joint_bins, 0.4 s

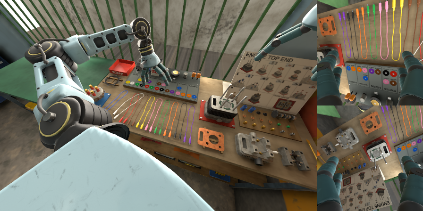R joints 126 -12 -127 23 -38 107 121, 548 -24 1228, 0 0 -100, 0 100 0, 112, tips 19 -66 131, 19 66 131, -19 66 131, -19 -66 131. L joints 110 87 -103 109 -67 88 132, 406 343 1034, 0 -36 -93, -33 88 -34, 112, tips 19 66 131, 19 -66 131, -19 -66 131, -19 66 131. Torso joints 708. Base. Head 43 54. Camera 108 52 1399, 43 40 -81, 68 -74 0

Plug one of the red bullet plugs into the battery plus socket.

127 127 128 125 128 129 127 255 128 128 128 128 128 128 128 128 128 128 128 128 159 121 96 125 94 149 139 255 128 128 128 128 128 128 128 128 128 128 128 128 127 128 128 128 128 128
